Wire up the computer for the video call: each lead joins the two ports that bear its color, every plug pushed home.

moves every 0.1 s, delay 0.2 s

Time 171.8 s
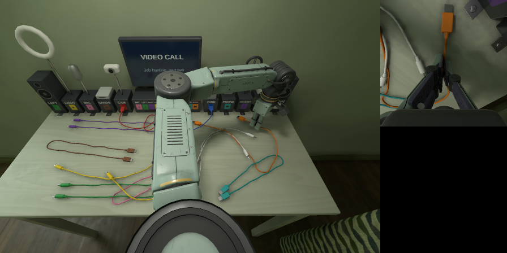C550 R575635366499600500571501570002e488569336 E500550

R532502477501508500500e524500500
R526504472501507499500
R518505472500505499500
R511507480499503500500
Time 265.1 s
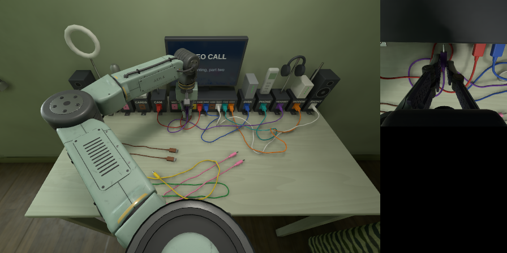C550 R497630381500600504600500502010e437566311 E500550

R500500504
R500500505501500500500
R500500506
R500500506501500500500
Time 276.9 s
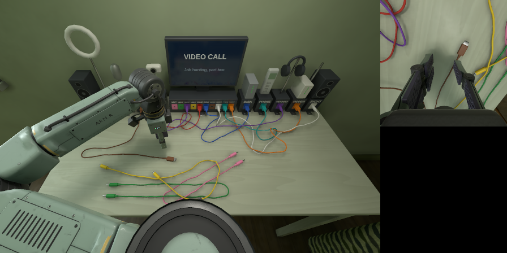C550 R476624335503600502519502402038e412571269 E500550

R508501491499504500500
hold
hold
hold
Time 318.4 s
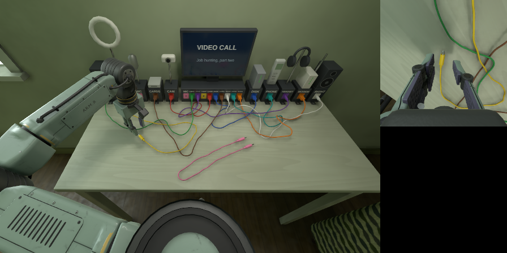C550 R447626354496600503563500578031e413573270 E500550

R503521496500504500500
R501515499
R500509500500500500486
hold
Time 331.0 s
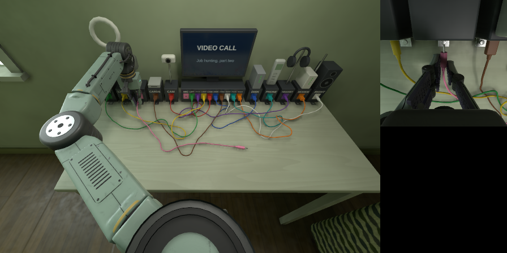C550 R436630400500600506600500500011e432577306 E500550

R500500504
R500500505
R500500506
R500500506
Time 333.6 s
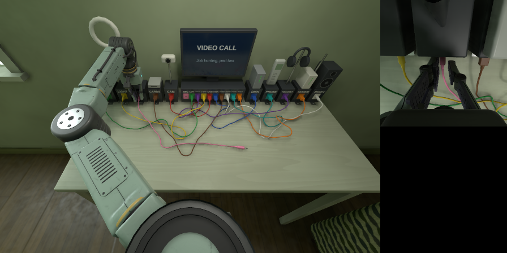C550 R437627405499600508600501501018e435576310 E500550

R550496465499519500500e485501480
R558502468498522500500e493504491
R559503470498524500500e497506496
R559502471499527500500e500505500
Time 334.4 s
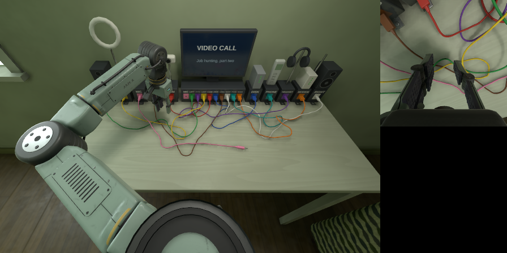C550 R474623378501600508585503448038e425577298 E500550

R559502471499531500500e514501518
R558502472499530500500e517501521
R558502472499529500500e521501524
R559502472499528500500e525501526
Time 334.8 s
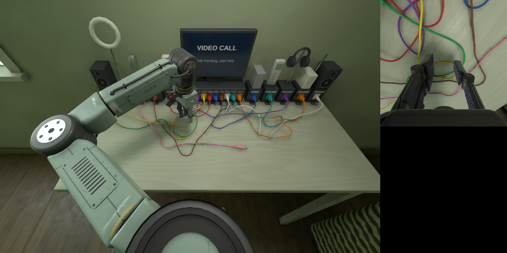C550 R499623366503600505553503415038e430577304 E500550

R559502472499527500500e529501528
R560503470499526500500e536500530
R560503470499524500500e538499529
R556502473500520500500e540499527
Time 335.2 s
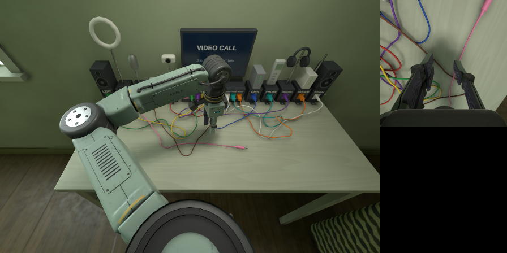C550 R524624354504600503515502401038e440577315 E500550

R550501475500516500500e541499524
R537501482500510500500e532500517
R523501489e518498509
R511501495499501499500
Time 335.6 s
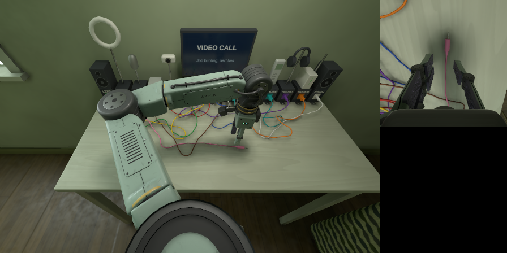C550 R548625342503600501484502401038e458576327 E500550

hold
hold
hold
R496505501500500500485
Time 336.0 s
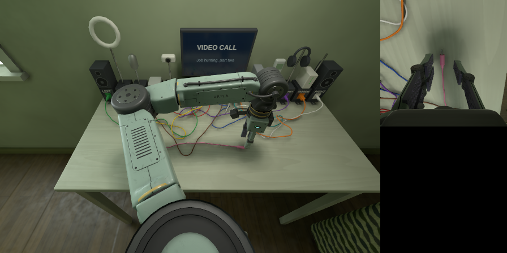C550 R554625339503600501480501402038e463575330 E500550

R492511503499500500500
R488519505499499500500
R487525506499498499500
R491524504500499499500
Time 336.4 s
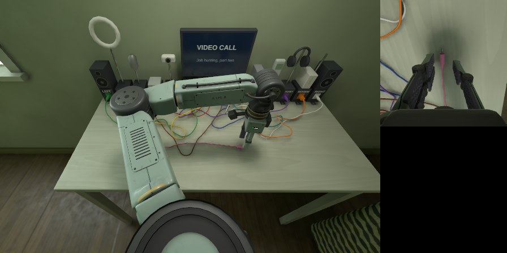C550 R553627339504600500480501402031e461577329 E500550

R496519502
R499513500
R500508500500500500486
R500503500
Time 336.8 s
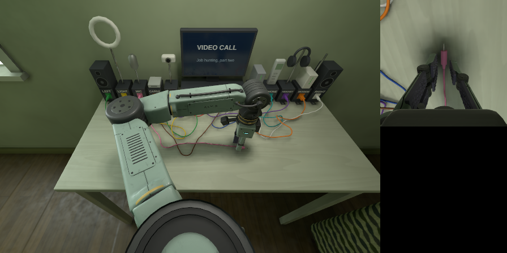C550 R549637341505600500481500402023e457583327 E500550

hold
hold
R500501500500500500496
hold
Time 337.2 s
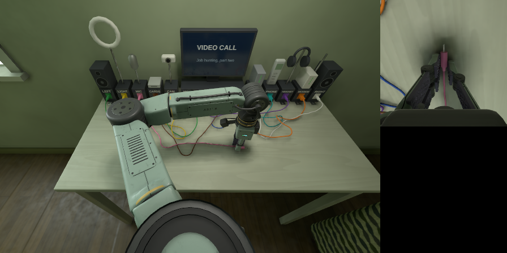C550 R549638341505600500481501402011e457584327 E500550

R500500500
R500493499
R499484500499498500500e501487501
R494470506500492500500
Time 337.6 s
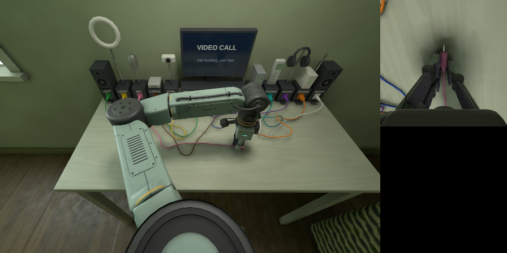C550 R549638341505600500481501402011e457584327 E500550

R488461513500484500500
R477468523500475500500
R468480533499469500500
R464492537499466500500e481495488
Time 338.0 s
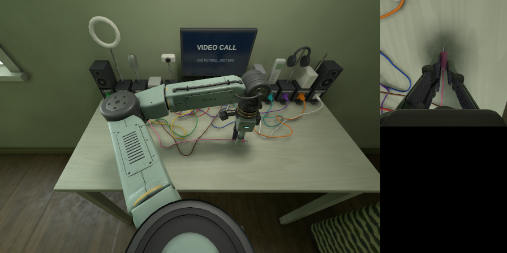C550 R547627344505600500493501400011e456577326 E500550

R465497537500464500500e484494489
R466500535501463501500e486494490
R467500534501463500500e488497491
R467498534501464500500e491496493
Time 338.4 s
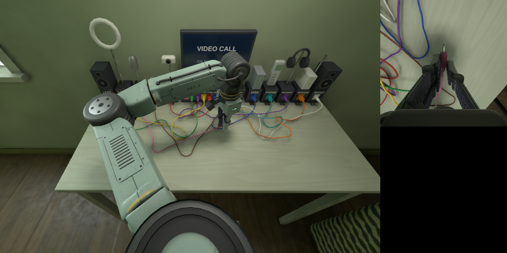C550 R532623358504600501541499409011e448576321 E500550

R467499534500464500500e495497496
R465499536500464500500e495497496
R465499537500465500500e498496498
R462500539501466501500
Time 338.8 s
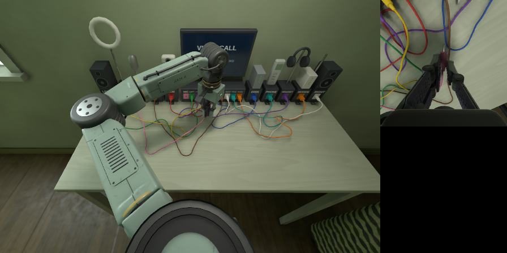C550 R518622373503600503583499444011e444574318 E500550

R462502540501470501500
R465509540501479500500
R473517535501489500500
R484521524501496501500e506507507
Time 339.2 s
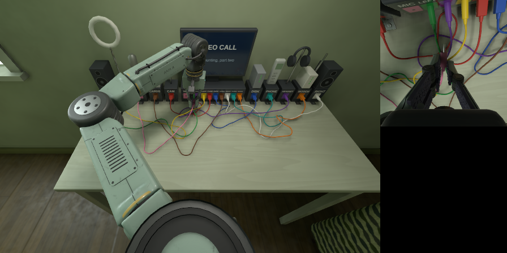C550 R502621389501600504599500489010e444572318 E500550

R495518512e505505504
R501510504e502504502
hold
hold
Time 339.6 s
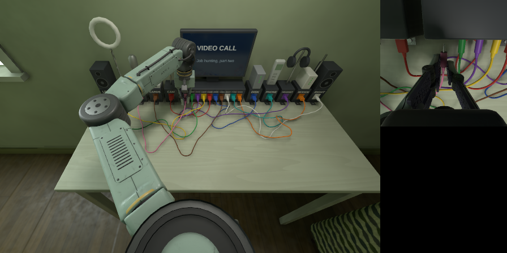C550 R495629400500600505600500500010e447576320 E500550

hold
R500501500500500500490
R500501502499498500500
R500501503499497500500
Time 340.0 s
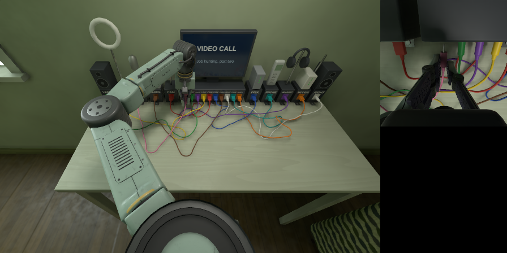C550 R495631400500600505600500499010e447577321 E500550

R501500503
R501500502
R500500504
R500500505
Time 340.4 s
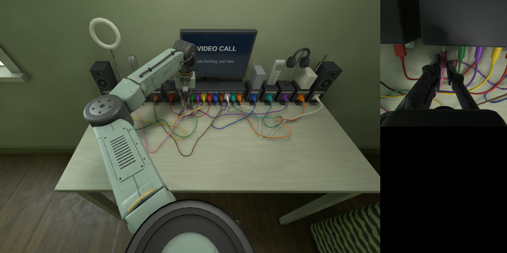C550 R495631401500600504600500502010e448577321 E500550

R500500506
R500500506501500500500
R500500506
R500500507502500500500
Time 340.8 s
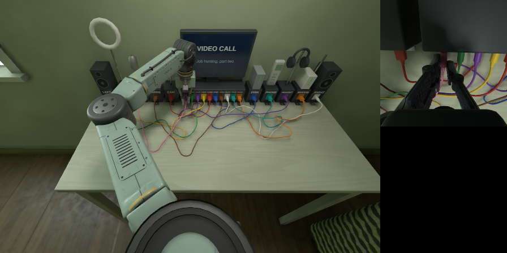C550 R495631403500600504600500502010e450577323 E500550

R500500508
R500500508
R500500509
R500500511
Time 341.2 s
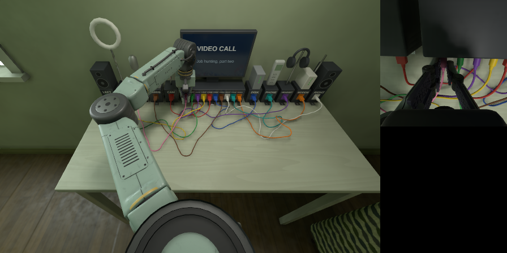C550 R495631405500600504600500502010e451578323 E500550

R500500511
R500500511503500500500
R500501501500500500500
hold
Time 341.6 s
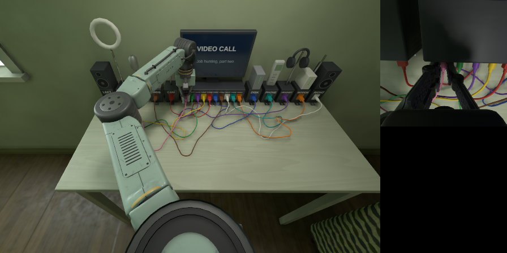C550 R495631407500600503600500502010e453578325 E500550

hold
hold
hold
hold
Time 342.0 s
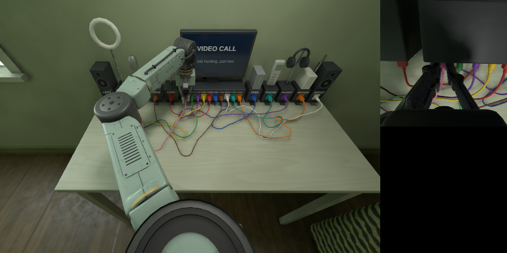C550 R495631406500600503600500502010e453578325 E500550

R500501501500500500510
R500500500500500500506
R500494498
R500486493500500500540
R501477479500500500540
R501473464500500500540e475488483
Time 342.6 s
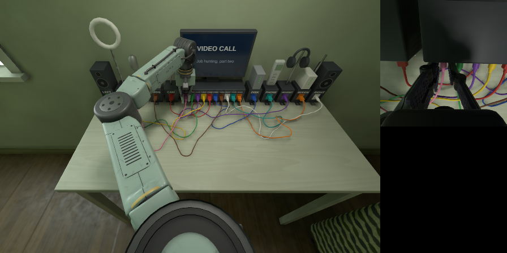C550 R495630406500600503600500502016e453577324 E500550

R503470452499500500540e471485478
R506470446498500500540e473486477
R508469444498500500533e475476475
R507469446498500500500e479471476
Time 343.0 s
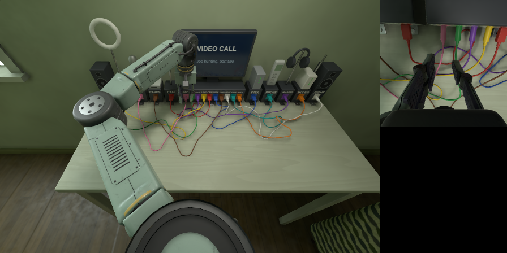C550 R496619392499600503600501502037e444572318 E500550

R507470449e483474478
R507474453497500499500e487470478
R505481465e491473481
R503488478
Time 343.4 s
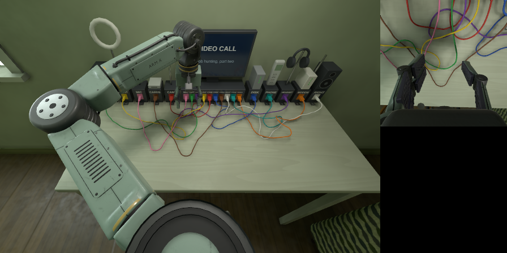C550 R499607370499600502600501502070e434562308 E500550

R502494489
hold
hold
hold
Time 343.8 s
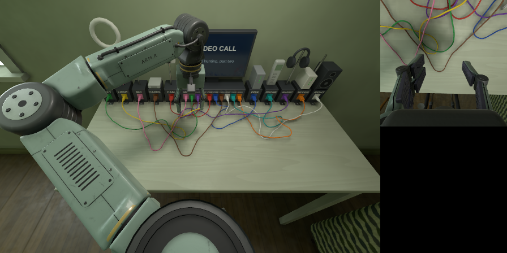C550 R500600359500600501600500502070e432555302 E500550

hold
hold
hold
hold
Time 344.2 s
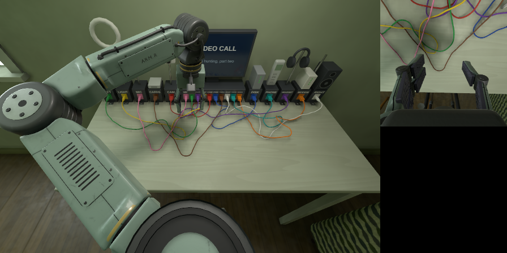C550 R500600359500600500600500502070e432555302 E500550

hold
hold
hold
hold
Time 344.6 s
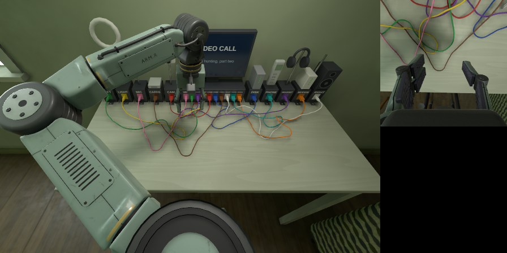C550 R500600359500600500600500502070e432555302 E500550

done
